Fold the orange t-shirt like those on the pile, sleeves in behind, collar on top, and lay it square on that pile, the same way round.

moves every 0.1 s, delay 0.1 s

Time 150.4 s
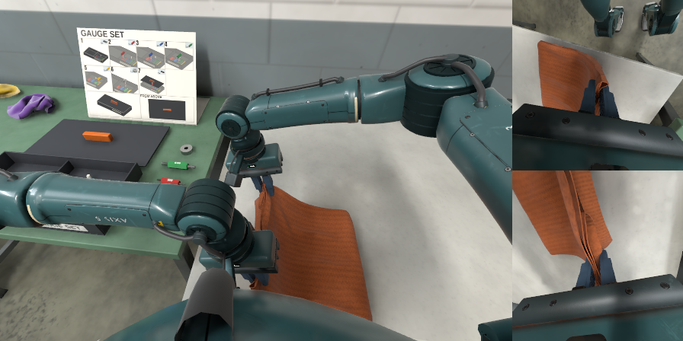C545 R509611341529596497405530512010e561537321 L502610291530595496405530512009e411557295 E491546

R513481500 L514480500500500502500
R513480500500500501500 L514480500500500502500
R513480500500500501500 L513481500
R514481499500500502500 L513481499501500501500
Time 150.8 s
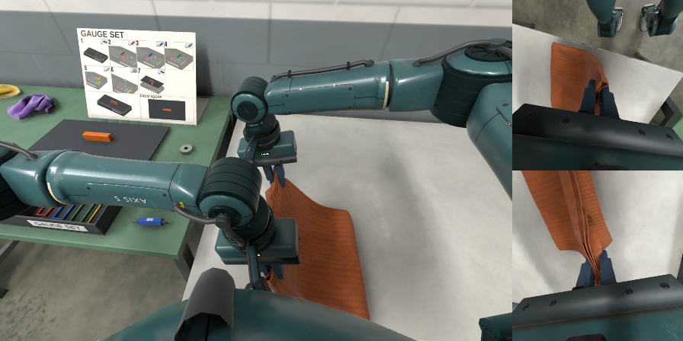C545 R515603341527596497404527512010e569533319 L508602291527596496404527512009e419553300 E491546

R514481500 L514481499501500502500
R514481500500500501500e515489495 L514481500500500502500
R514482500500500502500e516488494 L514483500500500502500
R514484500500500503500 L514484499500500502500
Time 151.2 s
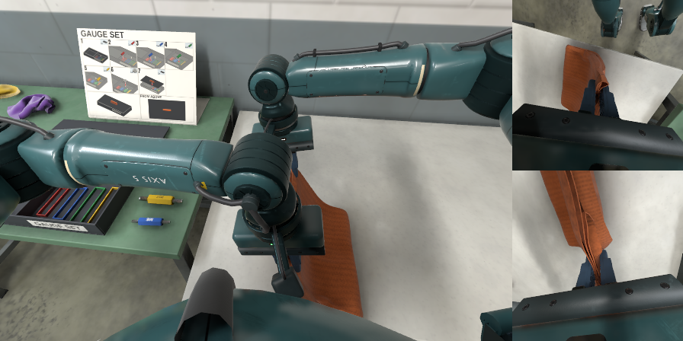C545 R521594341524597497404524512010e577528317 L514593291524597497404524512009e427547302 E491546

R514485500 L515485499500500503500
R514485499501500502500 L515485500500500503500
R514484500501500503500 L515485500501500502500
R514485500500500503500 L515484499501500502500
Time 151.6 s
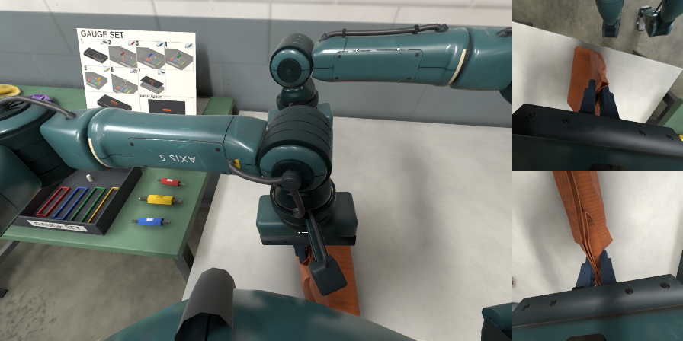C545 R527587340520598498403521512010e585525314 L521587290520598497403520512009e437542304 E491546

R515485500500501502500 L515484499500500503500
R514485500500500502500 L514485500500500503500
R514484500500500503500 L514485500500500502500
R514484500500500503500 L514485500501500502500
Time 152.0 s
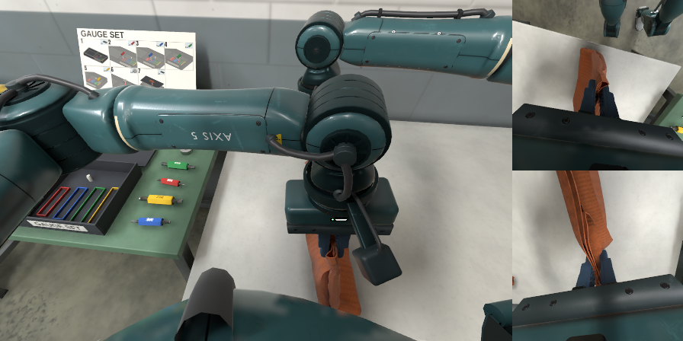C545 R533581340516599498402516512010e592523310 L527580290516599498402516512009e446537304 E491546

R511485500501500503500 L511485500501500504500
R507486501501500504500 L508486501501500504500
R505486501500500504500 L506486501500500504500
R505486501500500504500e509494492 L505486501500500505500
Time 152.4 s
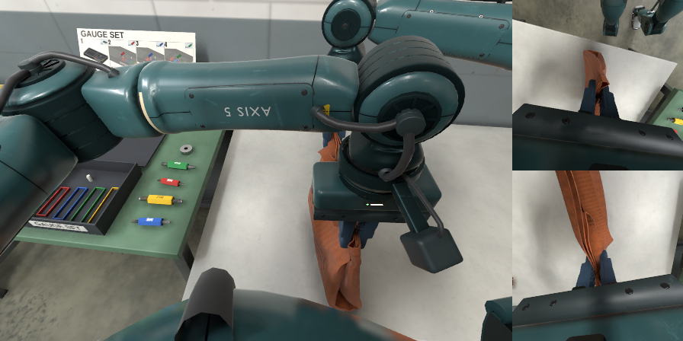C545 R538574340511599499401511512010e598522306 L532573290511599499401511512009e453532304 E491546

R506485502501500505500 L505486501501500505500e513480495
R506485501501500505500 L506486501501500504500e511474494
R506486501500501505500 L506486501501500504500e512472492
R505487501500500504500 L505487502500500504500e511474491
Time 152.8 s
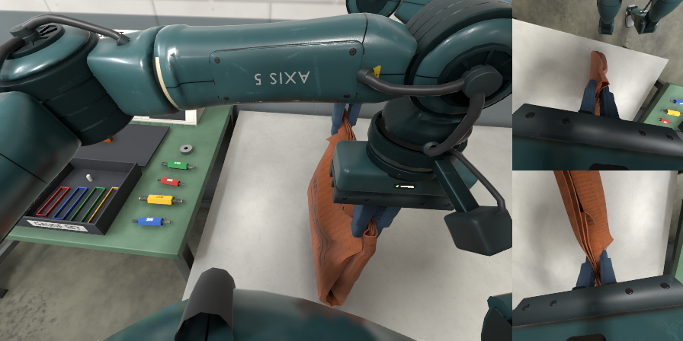C545 R541568341504600500401504512010e602520303 L535567291504600500401504512009e459523301 E491546

R504492501 L503492501500500503500
R501497500501500501500
L500500500
hold
